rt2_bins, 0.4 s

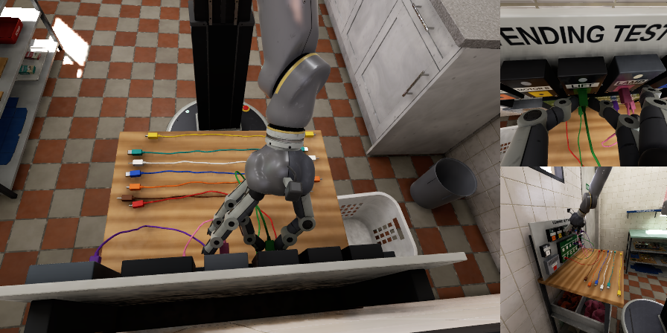R 755 -12 1064, 67 -13 -73, -19 -98 0, 14, tips 0 -20 174, 30 103 173, 0 17 178, -30 101 174. Camera 861 -120 1565, -45 17 -88, 16 98 11

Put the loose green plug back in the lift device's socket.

0 103 129 148 128 128 128 228 128 128 128 128 128 128 128 128 128 128 128 128
